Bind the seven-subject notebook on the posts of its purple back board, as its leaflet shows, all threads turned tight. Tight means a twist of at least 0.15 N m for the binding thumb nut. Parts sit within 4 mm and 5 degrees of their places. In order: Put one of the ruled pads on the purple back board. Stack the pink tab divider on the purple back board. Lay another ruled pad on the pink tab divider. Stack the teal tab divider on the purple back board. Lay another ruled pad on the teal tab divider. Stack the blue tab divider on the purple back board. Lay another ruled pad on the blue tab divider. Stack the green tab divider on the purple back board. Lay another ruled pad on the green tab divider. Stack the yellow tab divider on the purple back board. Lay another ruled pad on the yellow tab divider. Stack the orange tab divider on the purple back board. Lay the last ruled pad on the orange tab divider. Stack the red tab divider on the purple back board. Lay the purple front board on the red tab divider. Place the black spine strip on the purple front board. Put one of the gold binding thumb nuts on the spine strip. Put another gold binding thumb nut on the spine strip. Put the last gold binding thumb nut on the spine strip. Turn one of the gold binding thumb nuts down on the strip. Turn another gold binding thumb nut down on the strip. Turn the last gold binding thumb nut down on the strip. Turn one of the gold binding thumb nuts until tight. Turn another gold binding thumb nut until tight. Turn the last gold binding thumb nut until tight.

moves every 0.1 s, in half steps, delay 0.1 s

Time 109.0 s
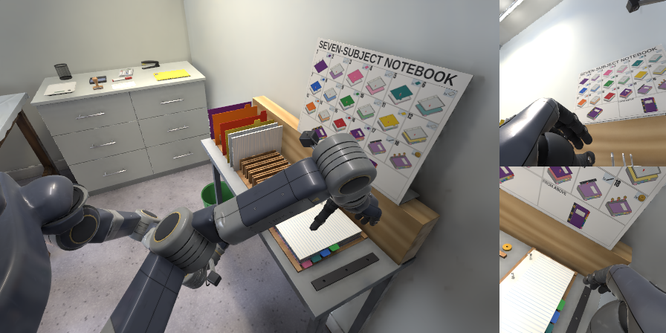C536 R546608340482597514590510543096t515488623i521606624m504606625r487607622l472604602e469598318 L505638371591512539509587451008t514466624i521443625m504441625r487440622l473439609e407672389

L449488605464492477500i500499500e432496511
L449488605464492479500e437494508
L451488606464492479500e438494502
L449488605464492477500r500501500e441496497
L449488605464492477500e446496494
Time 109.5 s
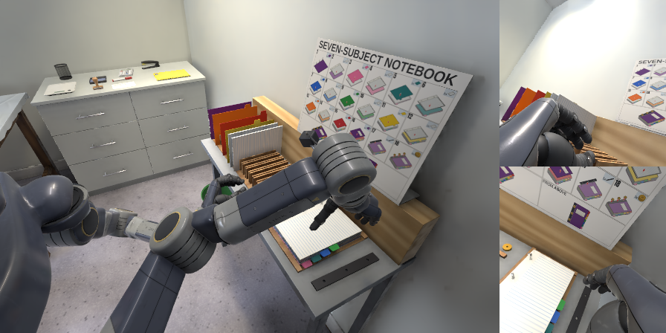C536 R546608340482597514590510543096t515488623i521606624m504606625r487607622l472604602e469598318 L489634404590506542532557424009t514465625i521442625m504441625r487440622l473439609e383670391

L450486603464492477500e453498491
L450486603464492477500e459496491
L450488603464492479500e464494494
L450488601466494480500e472492498
L458488595470494481500e489502495
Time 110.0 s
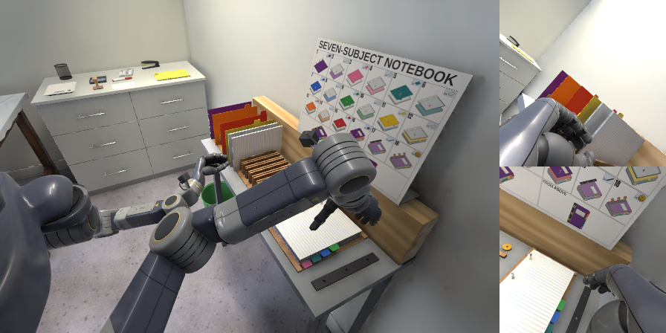C536 R546608340482597514590510543096t515488623i521606624m504606625r487607622l472604602e469598318 L475631433589501547545520413009t514465625i521442625m504441625r487441622l473439609e372669389

L469488583473494484500e505508495
L486492562478494487500e515498507
L502494544487496493500
L516496528495498497500
L525498516
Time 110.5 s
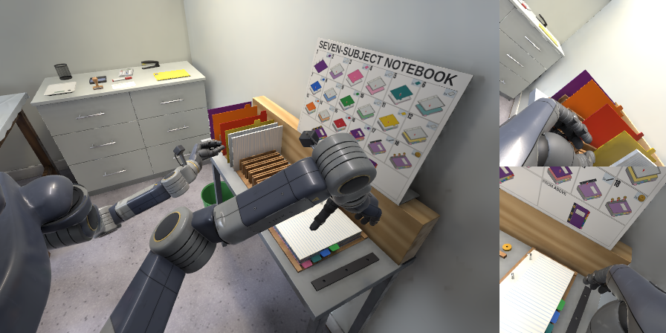C536 R546608340482597514590510543096t515488623i521606624m504606625r487607622l472604602e469598318 L471629450587500550550501413009t514465625i521442625m504441625r487441622l473439609e374668390

L528498511
L523498507e527500508
L516498504e523506499
L510498502e519508496
Le511506498
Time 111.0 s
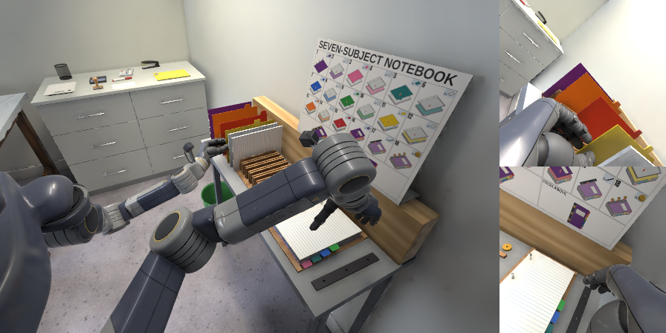C536 R546608340482597514590510543096t515488623i521606624m504606625r487607622l472604602e469598318 L478629453587500550550500413009t514465625i521442625m504441625r487441622l473439609e381668393

hold
hold
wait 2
Lt501495500i500504500m500504500r500505500l499504500
Lt501494500i500505500m500505500r500506500l499505500
Li500505500m500505500r500506500l500505500
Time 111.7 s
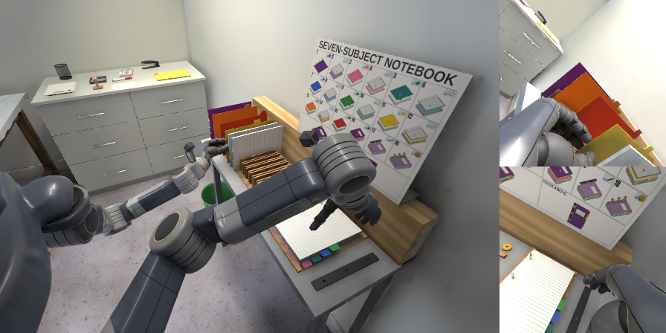C536 R546608340482597514590510543096t515488623i521606624m504606625r487607622l472604602e469598318 L478629453587500550550500413007t515464625i521442625m504442625r487442622l473440609e381668393

Lt500499500i500505500m500505500r500504500l500505500
L498496498t501490496i500505498m500502499r500504500l500505500
L498482498t503474488i499512494m501505496
L497464495t506461477i499518489m501508494r501507497
L493438494t506461476i499519489m501509494r502508496l501502499
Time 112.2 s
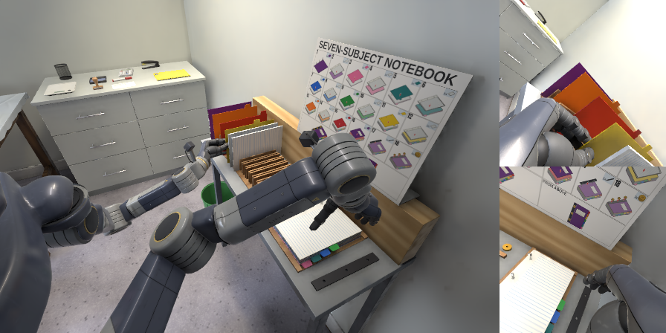C536 R546608340482597514590510543096t515488623i521606624m504606625r487607622l472604602e469598318 L478628453587500550550500413000t515460624i521448625m504448625r487448623l472448609e382668393

L491412494502498500500t506462477i499520489r502509496l501503499e516450547
L491388494504496501500i500520490m500509496r502508496e524430559
L494374492504496501500r501507497e531420560
L498374491506496501500t506463478i499522489e537416554
L500380492510494502500e537416543
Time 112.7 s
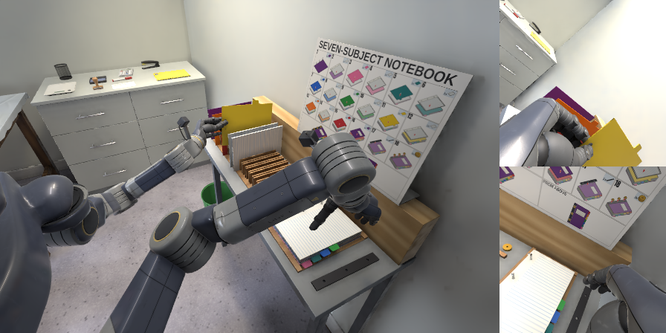C536 R546608340482597514590510543096t515488623i521606624m504606625r487607622l472604602e469598318 L476603452586500552552503414000t516457623i520446625m503449624r488452621l473450609e386653406

L504402482516494504500t505464478i499524487m502507496r501503499e532430530
L510430467523494507500e525452518
L518470449532494511500e515480507
L527504434540496513500e504504499
L534530422545498517500e499518494
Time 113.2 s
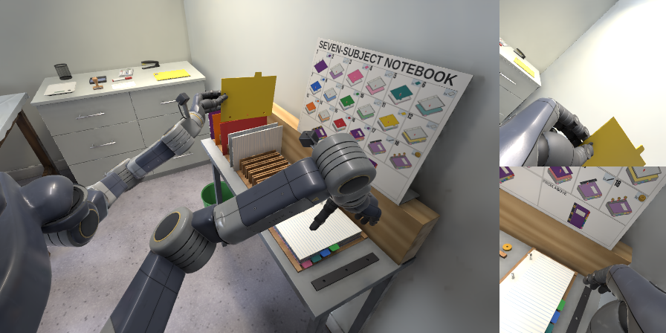C536 R546608340482597514590510543096t515488623i521606624m504606625r487607622l472604602e469598318 L479581445583496556555522420000t516457623i521446625m505449624r488451622l473450609e393637414

L538546412549498517500t504464479i498523488r500505497e502522492
L541552409549498517500e508520494
L544552407547500517500e515512495
L545552403544500516500e528508496
L547554400542498516500i499524487r501503499e545508494
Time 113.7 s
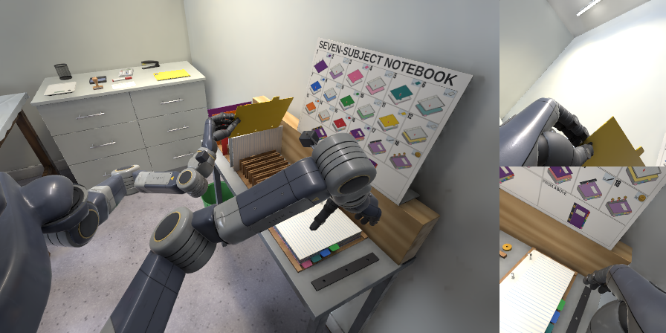C536 R546608340482597514590510543096t515488623i521606624m504606625r487607622l472604602e469598318 L491594420583485553548567443000t516457623i520446625m505449624r487452621l473450609e397641412

L550556399538498515500e555508492
L552556397536500514500e562508488
L550556397536500514500e565506484
L550556399534498512500e568506479
L550554399534498512500e570508473
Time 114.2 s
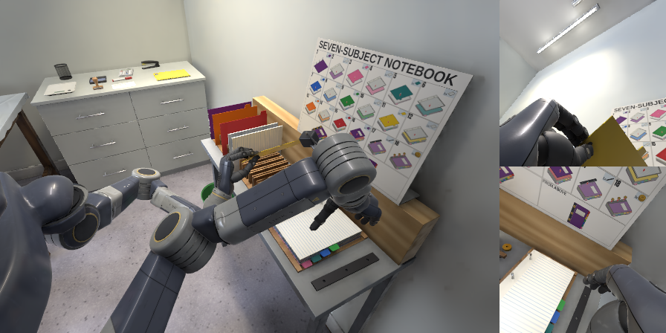C536 R546608340482597514590510543096t515488623i521606624m504606625r487607622l472604602e469598318 L504608394585480549538587469000t516457623i520446625m505449624r487452621l473450609e411643410

L550554397536500514500e568506470
L548554398536500514500e565506466
L547554400534498514500e564508461
L543548409530498513500t503465479i499525487m499507497e556506461
L536540424526500510500e545504465
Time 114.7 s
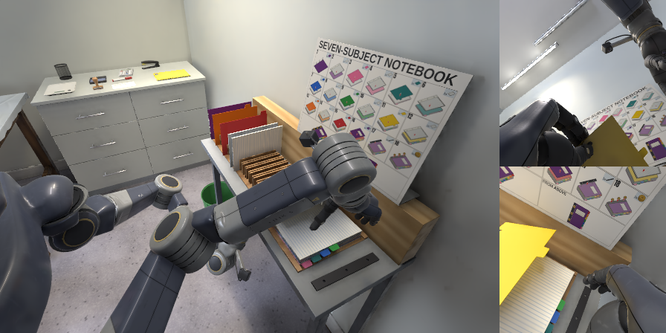C536 R546608340482597514590510543096t515488623i521606624m504606625r487607622l472604602e469598318 L519624367587476543526597500000t516457623i520446625m505449624r487452621l473450609e430645401

L525528446519502506500
L514516464511500505500
L506508483505500503500
hold
hold
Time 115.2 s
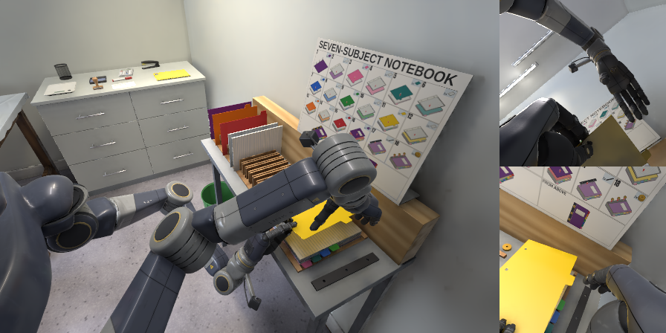C536 R546608339482597514590510543096t515488623i521606624m504606625r487607622l472604602e469598318 L526631353588476540520597515000t516457623i520446625m503449624r487452621l473450609e438646395

hold
L500506498502502500500t502466480i498525486
L500514498506506501500
L500522500508506502500
L500526500506506499500
